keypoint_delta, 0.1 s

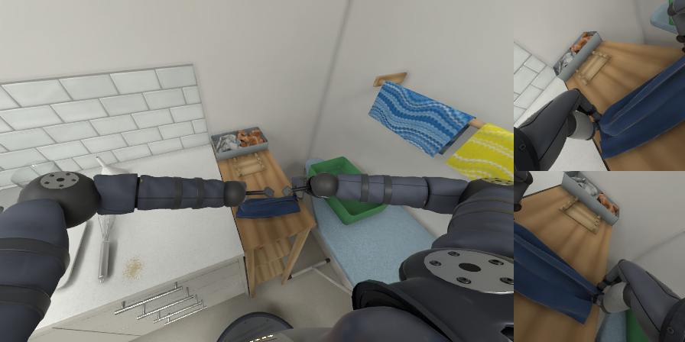R 154 580 421, 0 100 0, -20 0 98, 0, tips 15 36 125, 17 49 125, 6 45 63, -10 43 56, -22 42 51. L -55 579 395, 1 100 0, 6 0 -100, 0, tips 4 -47 121, 19 -41 122, 6 -45 63, -10 -43 56, -22 -42 51. Base. Head -20 46. Camera 1511, 0 72 70, 100 0 0

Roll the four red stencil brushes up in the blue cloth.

R500494501500500500500500500t504536482i507467479m500500501r500500500l501499500 L499494500500500496500500505t514471486i506526482m500500500r500500500l501501500 B500500500
